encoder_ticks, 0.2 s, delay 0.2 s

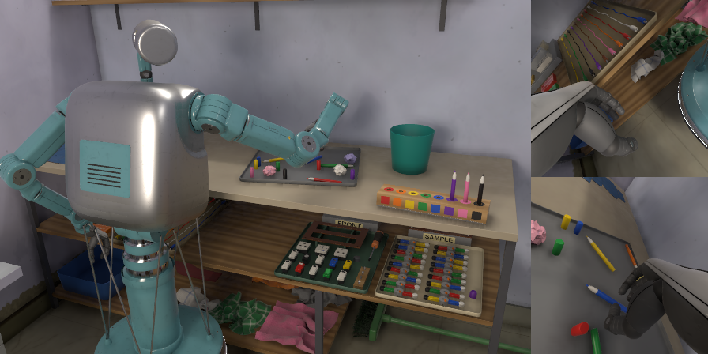R joints 57 42 -11 71 74 -92 -56, 588 -382 822, 0 1 -100, 53 85 0, 11, tips 18 28 107, 18 65 108, 6 43 74. L joints -44 24 -2 104 5 -23 20, 111 323 478, -26 0 -97, -97 0 26, 46, tips 15 -16 124, 21 -77 125, 4 -77 125. Torso joints 185. Base. Camera -1123 -945 1456, 84 38 -38, 40 -92 -4
2695,2529,1919,2861,2894,997,1414,11,18,28,107,18,65,108,6,43,74,1544,2326,2023,3230,2106,1792,2272,46,15,-16,124,21,-77,125,4,-77,125,185,0,0,2048

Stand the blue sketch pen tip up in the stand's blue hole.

2736,2480,1874,2787,2868,1027,1297,11,18,28,107,18,65,108,6,43,74,1544,2326,2023,3230,2106,1792,2272,46,15,-16,124,21,-78,125,4,-77,125,185,0,0,2048
